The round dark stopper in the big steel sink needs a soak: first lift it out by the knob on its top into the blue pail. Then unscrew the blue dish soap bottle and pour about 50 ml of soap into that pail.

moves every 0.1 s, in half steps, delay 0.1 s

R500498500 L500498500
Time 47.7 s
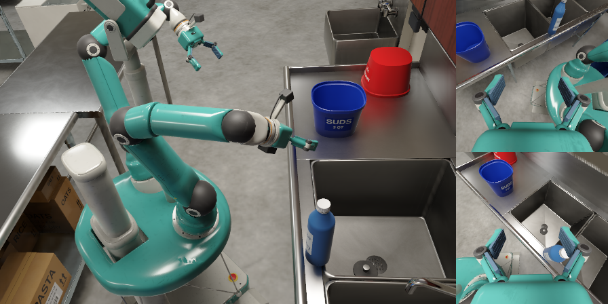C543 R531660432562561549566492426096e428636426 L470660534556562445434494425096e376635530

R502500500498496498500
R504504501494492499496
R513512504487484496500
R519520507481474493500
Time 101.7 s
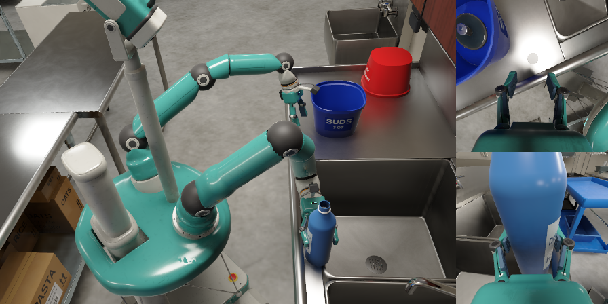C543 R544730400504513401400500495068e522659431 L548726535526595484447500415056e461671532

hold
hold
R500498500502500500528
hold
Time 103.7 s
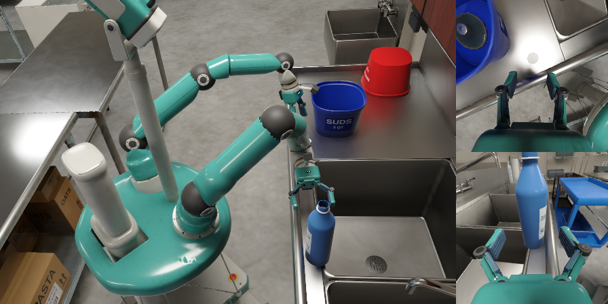C543 R543722425505514401400500495096e518657445 L547726535526595484447500415056e461671532

hold
hold
hold
hold
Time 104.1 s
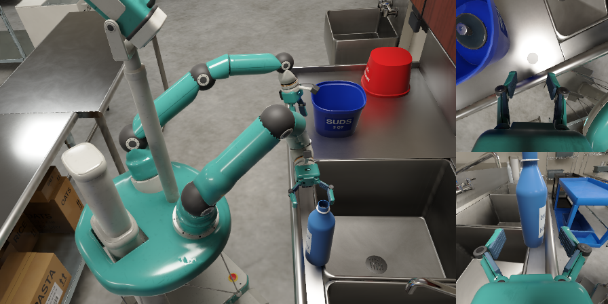C543 R543722426505514401400500495096e518657446 L547726535526595484447500415056e461671532

R500498498
hold
hold
R500498500
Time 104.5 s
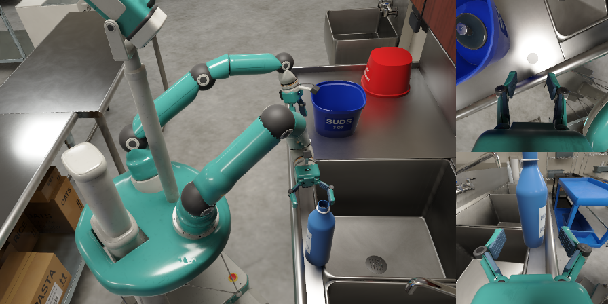C543 R543722426504514401400500495096e518657446 L547726535526595484447500415056e461671532

hold
hold
hold
hold
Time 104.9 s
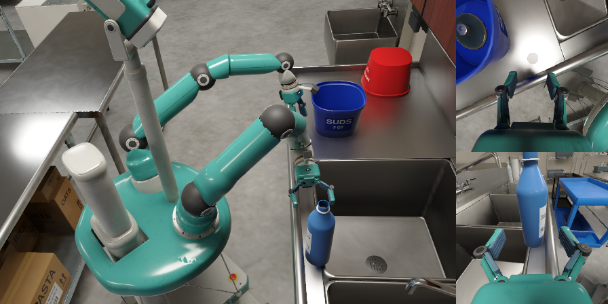C543 R543722426504514401400500495096e518657446 L547726535526595484447500415056e461671532

hold
hold
hold
hold
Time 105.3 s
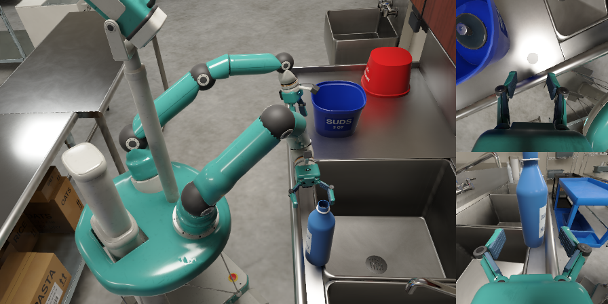C543 R543722426505514401400500495096e518657446 L547726535526595484447500415056e461671532

hold
hold
hold
hold
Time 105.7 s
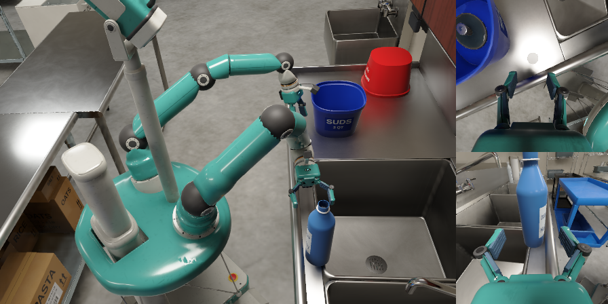C543 R543722426505514401400500495096e518657446 L547726535526595484447500415056e461671532

hold
hold
hold
hold
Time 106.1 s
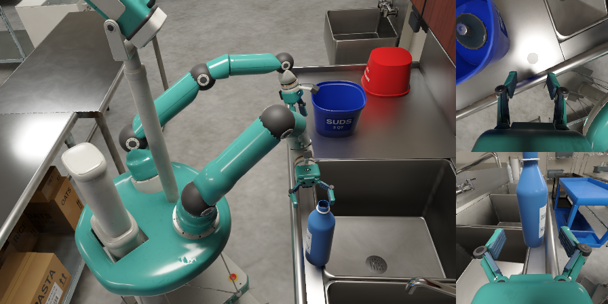C543 R543722426505514401400500495096e518657446 L547726535526595484447500415056e461671532

done
